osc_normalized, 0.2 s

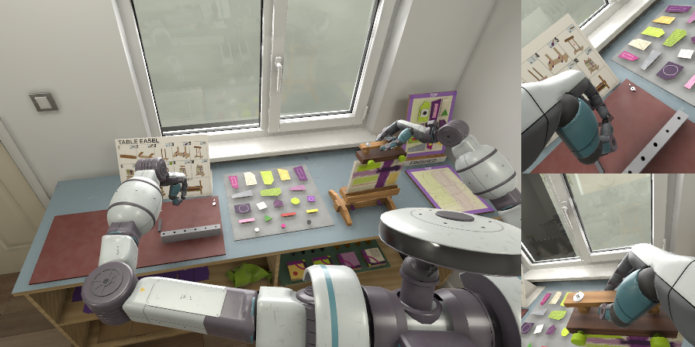R 821 -142 370, -2 71 -70, 99 10 8, 11, tips 21 36 153, 24 79 155, 9 54 93. L 664 672 170, -15 -7 -99, -98 12 14, 2, tips 24 -41 133, 27 -72 135, 9 -56 79. Base. Camera -215 347 1112, 75 0 -67, 2 -100 2

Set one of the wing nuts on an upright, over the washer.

[0.000, 0.000, -0.012, 0.000, 0.000, 0.000, 1.00, 0.016, 0.128, -0.045, 0.026, -0.121, -0.052, 0.000, -0.006, -0.012, 0.096, -0.299, 0.148, -0.001, 0.023, 0.069, 1.00, 0.000, 0.000, 0.000, 0.000, 0.000, 0.000, 0.000, 0.000, 0.000, 0.000, 0.000, 0.000]
